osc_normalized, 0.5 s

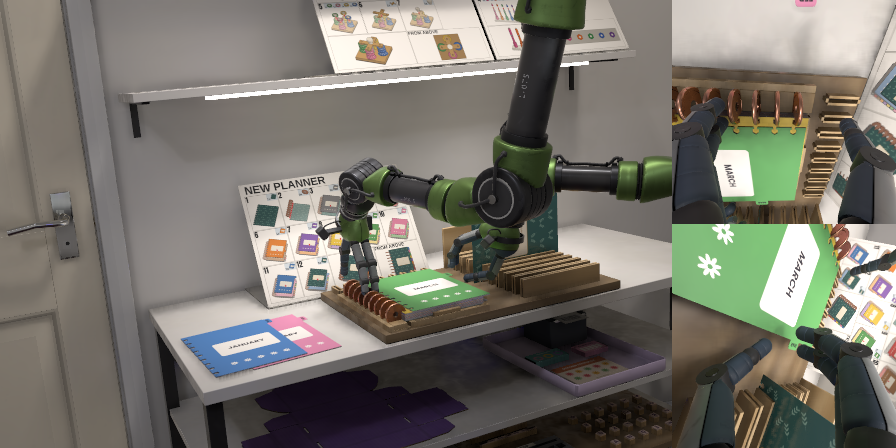R 473 137 855, 61 43 -67, 54 39 74, 26, tips 0 -22 145, 12 21 147, -12 21 146. L 569 345 853, 4 -1 -100, 100 -8 4, 126, tips 0 73 145, 12 -71 147, -12 -71 147. Base. Camera -796 1016 1295, 89 -41 -21, -43 -90 -8

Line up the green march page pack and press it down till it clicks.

[-0.001, 0.064, 0.003, 0.000, 0.000, 0.000, 0.58, 0.000, 0.000, 0.000, 0.000, 0.000, 0.000, 0.000, 0.000, 0.000, 0.000, 0.000, 0.000, 0.000, 0.000, 0.000, -0.99, 0.000, 0.000, 0.000, 0.000, 0.000, 0.000, 0.000, 0.000, 0.000, 0.000, 0.000, 0.000]
